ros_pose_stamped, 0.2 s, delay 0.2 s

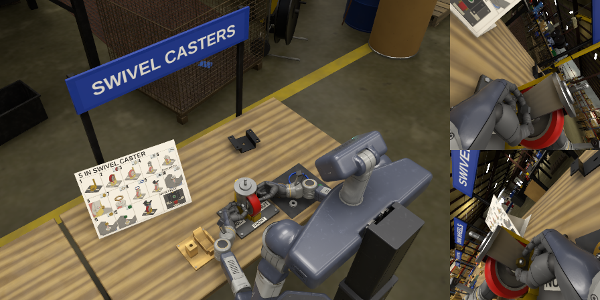R 450 -42 78, 0 100 0, 99 0 -12, 16, tips 15 25 124, 15 69 125, 7 44 74, -10 40 65, -22 40 60. L 449 31 76, 0 -100 0, -96 0 27, 7, tips 17 -31 107, 19 -61 108, 6 -45 63, -10 -43 56, -22 -42 51. Base. Camera -301 733 1472, 54 -44 -72, -63 -77 -1
right_pose: {position: {x: 0.4495, y: -0.0417, z: 0.0777}, orientation: {x: -0.531, y: -0.466, z: -0.470, w: 0.529}}
right_gripper: {position: 0.0163}
right_thumb: {thumb_x: 0.0146, thumb_y: 0.0249, thumb_z: 0.1241}
right_index: {index_x: 0.0152, index_y: 0.0688, index_z: 0.1250}
right_middle: {middle_x: 0.0066, middle_y: 0.0437, middle_z: 0.0737}
right_ring: {ring_x: -0.0103, ring_y: 0.0397, ring_z: 0.0655}
right_little: {little_x: -0.0217, little_y: 0.0395, little_z: 0.0596}
left_pose: {position: {x: 0.4491, y: 0.0312, z: 0.0759}, orientation: {x: 0.563, y: -0.428, z: 0.425, w: 0.565}}
left_gripper: {position: 0.0065}
left_thumb: {thumb_x: 0.0175, thumb_y: -0.0312, thumb_z: 0.1066}
left_index: {index_x: 0.0187, index_y: -0.0609, index_z: 0.1081}
left_middle: {middle_x: 0.0063, middle_y: -0.0447, middle_z: 0.0630}
left_ring: {ring_x: -0.0102, ring_y: -0.0426, ring_z: 0.0559}
left_little: {little_x: -0.0219, little_y: -0.0418, little_z: 0.0506}
base: {forward: 0.0000, left: 0.0000, turn_left: 0.000}

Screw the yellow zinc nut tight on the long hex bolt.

right_pose: {position: {x: 0.4494, y: -0.0414, z: 0.0774}, orientation: {x: -0.531, y: -0.467, z: -0.469, w: 0.529}}
right_gripper: {position: 0.0081}
right_thumb: {thumb_x: 0.0150, thumb_y: 0.0302, thumb_z: 0.1241}
right_index: {index_x: 0.0152, index_y: 0.0625, index_z: 0.1251}
right_middle: {middle_x: 0.0065, middle_y: 0.0436, middle_z: 0.0734}
right_ring: {ring_x: -0.0099, ring_y: 0.0397, ring_z: 0.0655}
right_little: {little_x: -0.0214, little_y: 0.0396, little_z: 0.0589}
left_pose: {position: {x: 0.4490, y: 0.0308, z: 0.0760}, orientation: {x: 0.563, y: -0.428, z: 0.425, w: 0.565}}
left_gripper: {position: 0.0000}
left_thumb: {thumb_x: 0.0181, thumb_y: -0.0364, thumb_z: 0.1044}
left_index: {index_x: 0.0191, index_y: -0.0537, index_z: 0.1043}
left_middle: {middle_x: 0.0063, middle_y: -0.0448, middle_z: 0.0631}
left_ring: {ring_x: -0.0106, ring_y: -0.0422, ring_z: 0.0565}
left_little: {little_x: -0.0215, little_y: -0.0419, little_z: 0.0505}
